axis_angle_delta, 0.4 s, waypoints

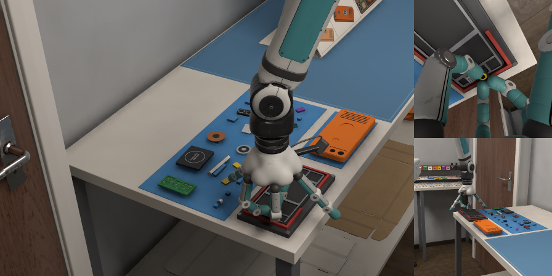R 423 313 28, 0 0 -100, -17 98 0, 11, tips 0 -14 133, 110 -36 132, 8 11 133, -8 11 134, -110 -36 132. Base. Camera -211 1068 874, 60 -57 -57, -72 -69 -6

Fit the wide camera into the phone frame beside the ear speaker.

position: -0.1 0.2 -0.9; rotation: 0.95 -0.32 0.01 0.8; gripper: 0.9; thumb: 0.0 0.1 -0.1; index: 0.0 0.0 0.0; middle: -0.1 -0.2 -0.1; ring: 0.1 -0.2 -0.1; little: 0.0 0.0 0.0
